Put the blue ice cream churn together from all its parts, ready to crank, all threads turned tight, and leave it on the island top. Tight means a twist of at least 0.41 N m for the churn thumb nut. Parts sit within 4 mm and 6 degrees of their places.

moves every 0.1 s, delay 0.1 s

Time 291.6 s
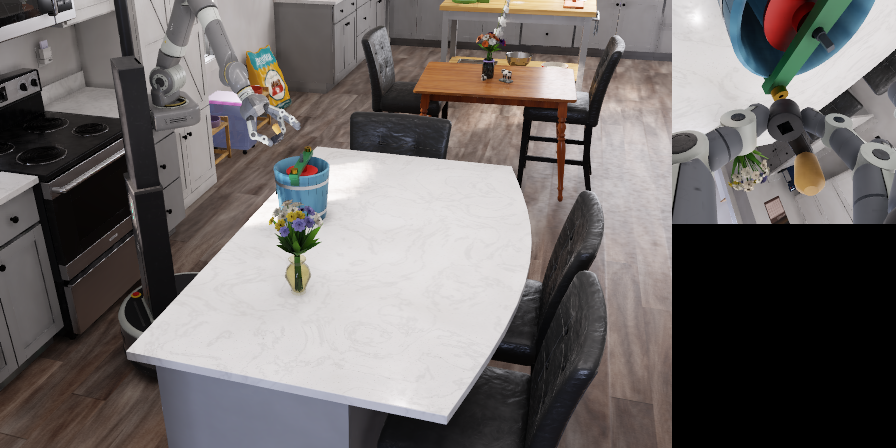C528 R444732864552575459585455526022t500477675i530595676m500523677r470595677e364618955

R508498502510509500500
R508497501511511500500
R508498501512513500500
R509498501513514500500
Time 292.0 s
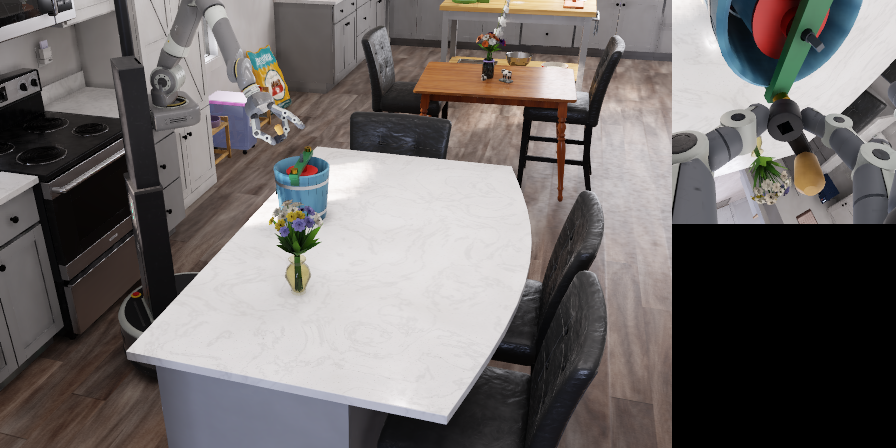C528 R447732865546581464588452506022t500477675i530595676m500523677r470595677e373621960

R510498502512515501500
R510498502512515501500e529517512
R510498502511514501500
R510498501511515502500
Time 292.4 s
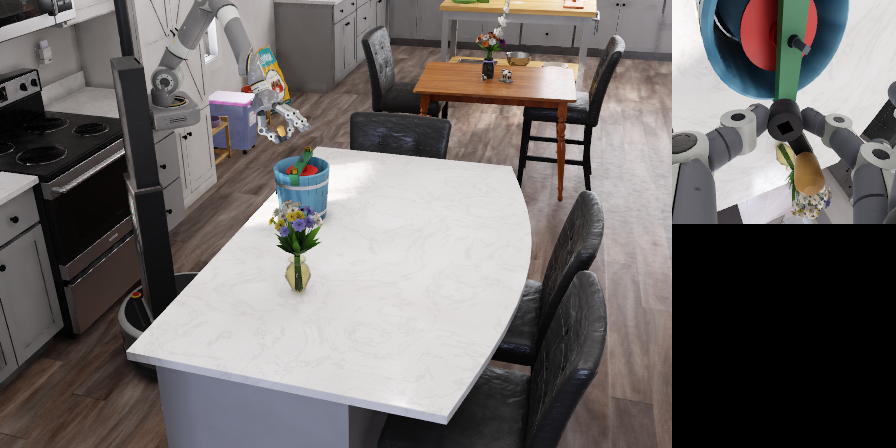C528 R451731866538588470587455478022t500477675i530595676m500523677r470595677e385628965

R510499500511515502500
R510499501510515502500
R509498501509515502500
R509498501509516503500
